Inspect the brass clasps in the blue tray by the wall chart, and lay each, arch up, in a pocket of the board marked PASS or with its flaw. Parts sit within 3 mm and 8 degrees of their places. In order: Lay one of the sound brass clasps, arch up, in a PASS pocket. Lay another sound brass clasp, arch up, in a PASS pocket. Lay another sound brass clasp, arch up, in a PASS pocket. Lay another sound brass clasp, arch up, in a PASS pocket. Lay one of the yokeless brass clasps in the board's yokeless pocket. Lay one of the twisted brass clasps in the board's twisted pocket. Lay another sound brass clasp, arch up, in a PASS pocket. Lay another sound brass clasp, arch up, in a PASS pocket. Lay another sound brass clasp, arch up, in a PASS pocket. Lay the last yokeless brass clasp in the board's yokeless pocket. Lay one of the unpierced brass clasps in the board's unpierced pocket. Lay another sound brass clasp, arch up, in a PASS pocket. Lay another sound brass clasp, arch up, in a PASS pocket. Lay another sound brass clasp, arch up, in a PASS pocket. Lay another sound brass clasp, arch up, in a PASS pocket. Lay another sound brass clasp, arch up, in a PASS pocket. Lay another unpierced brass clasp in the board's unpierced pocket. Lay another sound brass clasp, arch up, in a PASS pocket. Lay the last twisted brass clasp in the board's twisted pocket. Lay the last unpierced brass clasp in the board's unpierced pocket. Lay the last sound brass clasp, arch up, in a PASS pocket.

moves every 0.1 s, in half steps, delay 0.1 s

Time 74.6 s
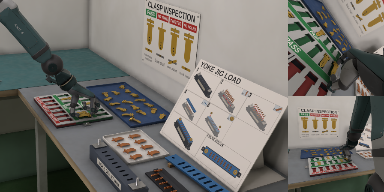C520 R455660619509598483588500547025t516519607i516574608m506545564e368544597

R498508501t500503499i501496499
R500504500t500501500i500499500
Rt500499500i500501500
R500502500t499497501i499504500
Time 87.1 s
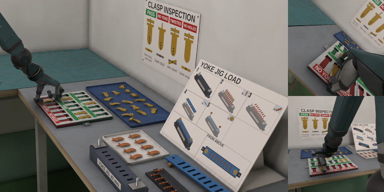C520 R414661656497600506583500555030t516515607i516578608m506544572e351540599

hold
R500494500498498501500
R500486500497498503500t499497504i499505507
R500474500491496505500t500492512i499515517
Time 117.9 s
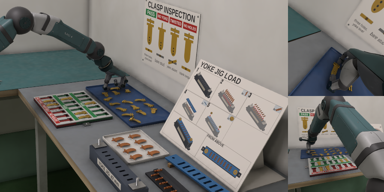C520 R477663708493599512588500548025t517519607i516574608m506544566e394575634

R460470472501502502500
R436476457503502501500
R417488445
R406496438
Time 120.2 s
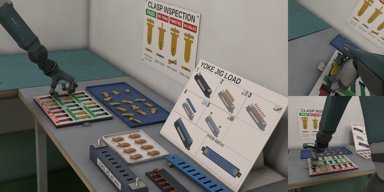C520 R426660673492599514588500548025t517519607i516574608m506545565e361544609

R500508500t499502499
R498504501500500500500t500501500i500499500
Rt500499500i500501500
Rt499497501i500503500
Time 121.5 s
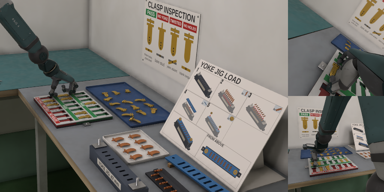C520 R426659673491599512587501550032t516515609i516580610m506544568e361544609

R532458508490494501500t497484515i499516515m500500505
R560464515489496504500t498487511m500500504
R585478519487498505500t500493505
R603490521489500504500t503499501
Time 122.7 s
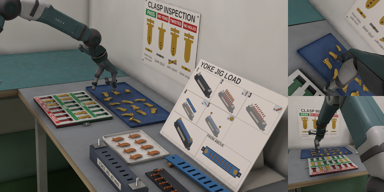C520 R468653681483598489581521554057t515498624i515596625m506543574e388562623

hold
hold
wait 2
R499508503
R499516503
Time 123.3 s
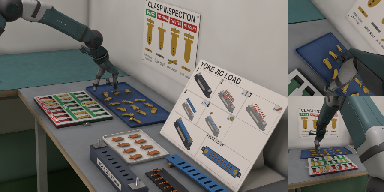C520 R469654681483598488581521555057t515498624i515596625m506543574e389562623

R500518500
R501510502
R508504512
R517500524500498500500
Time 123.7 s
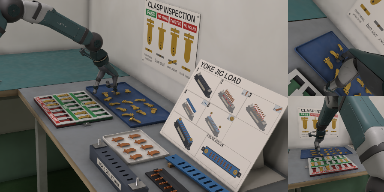C520 R469657682483598488581521555057t515498624i515596625m506543574e390564624

R521500531
R518500534500498500500
R516500535500496500500
R515500535
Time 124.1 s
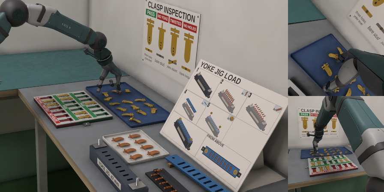C520 R473657688483598488580521556057t515498624i515596625m506543574e393569628

R513500536500496500500
R509500537
R506500536502496499500
R505498532501496497500
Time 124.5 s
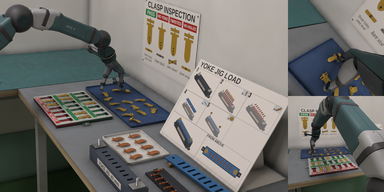C520 R475657696483598488579521558057t515498624i515596625m506543574e396575632

R504490522503498497500
R503484516508504493500t500505500i500494500
R509500525515508488500t500509496i500487490
R515524535522510484500t500512489i500487488
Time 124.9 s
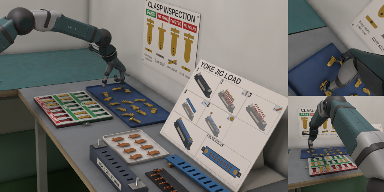C520 R476655700486599492580516558052t515501624i515592625m506543574e395575633

R516536533522510484500t501513483i501490484
R509526520517508488500t501508495i501499500m500500499
R503512508t499500498i500499495m500501500
R501504502503502497500t499499499i500500499m500500501
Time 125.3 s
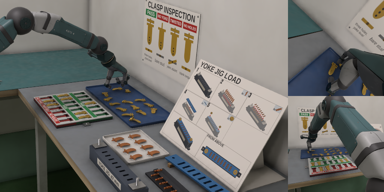C520 R479660706495600505584501555032t516515613i516580614m506543574e395576634

Rt499502497i500497497m500500499
Rt500501498i500500499m500499500
R500500500500500500500t500501501i500497499m500500499
Rt500500498i500500498m500500501
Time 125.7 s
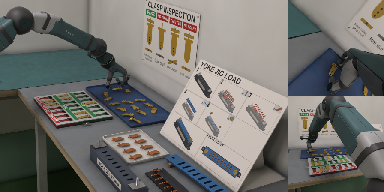C520 R479661706496600506584500554030t515515610i516577609m506544574e395576634

Rt500500499i500499500m500501500
Rt500502499i500498499m500500497
Rt500499501i500501500m500499500
Rt500501500i500499499m500500499
Rt501500497i500502499m500500502
R503504503505508502500
R506508504508514506500
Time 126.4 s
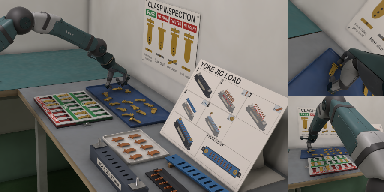C520 R480661707496600507585500553029t516516608i516578607m506543574e395576634

R505512502508512506500
R503514501
R500512500
R500508500500500500500
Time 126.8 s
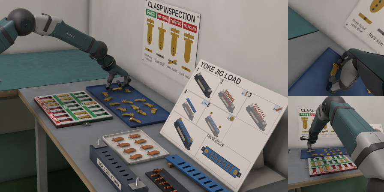C520 R480663707494599511588500548030t516516607i516578607m506543574e396577634

R500504500
hold
Rt500505499i500495500
hold
Ri501495500
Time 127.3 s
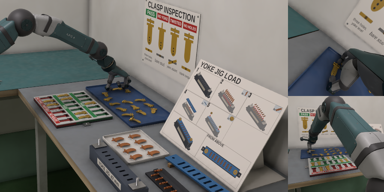C520 R480664707494599511588500548026t516518606i516576607m506543574e396577634

Rt500499500i500499500
Rt500502500i500497499m500500498
Rt500503500m500500497
Rt500504499i500497499m500500497
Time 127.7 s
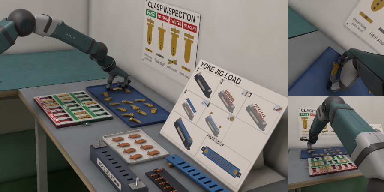C520 R480664707494599511588500548026t516518607i516574607m506543573e396577634

Rm500500497
Ri500497499m500500497
Rm500500497
Rm500500497
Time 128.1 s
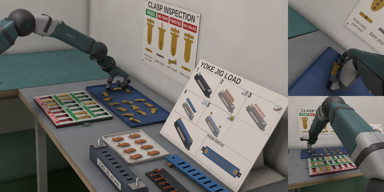C520 R480664707494599511588500548025t516519607i516575607m506544569e396577634

R500496500
R498486501m500500497
R489476493
R474468481
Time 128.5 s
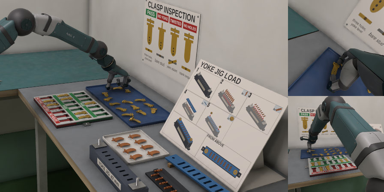C520 R479662707494599511588500548025t516519606i516575607m506544565e395576634

R453472468503502501500
R431482454
R415492445
R409496441501500502500
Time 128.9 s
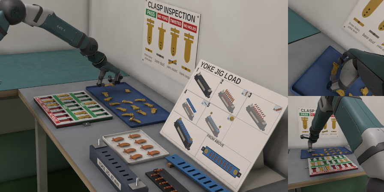C520 R467657698494599513588499547025t516519606i516575607m506544565e386563627

R408498439
R409500441501500502500
R417502446
R432504456501502502500
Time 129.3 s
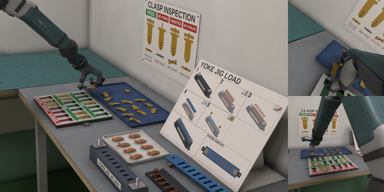C520 R448657686494599514588499547025t516519606i516575607m506544565e374552618

R451506470
R471510483
R487510492499500503500
hold
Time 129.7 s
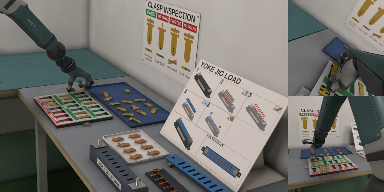C520 R441659681493599514589500546025t516519606i516575607m506544565e370549615

hold
R500500500
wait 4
R502506499504504501500
R501510497507508502500
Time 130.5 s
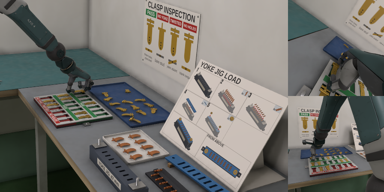C520 R441659681492599514589500546025t516519606i516575607m506544565e371549616

R501512497505508502500
R500508500i500497500m500501500
R500504500t500501500i500499500
Rt500499500i500501500m500499500
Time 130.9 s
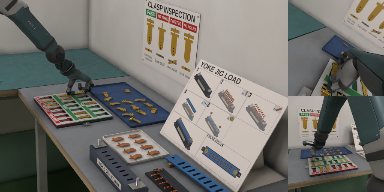C520 R441661681492598518591500542025t516519606i516575608m506544565e371550616

Rt500497501i500503500m500499500
Rt499497501
Ri500502500
hold
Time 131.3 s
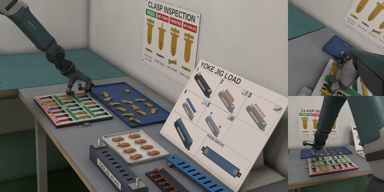C520 R441661681492598517591500542028t516517607i516578608m506543565e371550616

Rt500498500
hold
Rt500498501
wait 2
R500492500496496501500
R503478501492492501500t499494505i499504506m500500501
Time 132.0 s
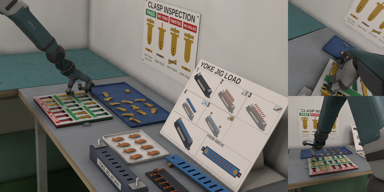C520 R441661681491598516590501543029t516516607i516578608m506543565e371549616

R516460503484486503500t500490512i499513517m500500505
R533450503477482506500t500484515i500513516m500500506
R554462502473480507500m500500506
R564482501474480509500t501494505i500505502m500500504
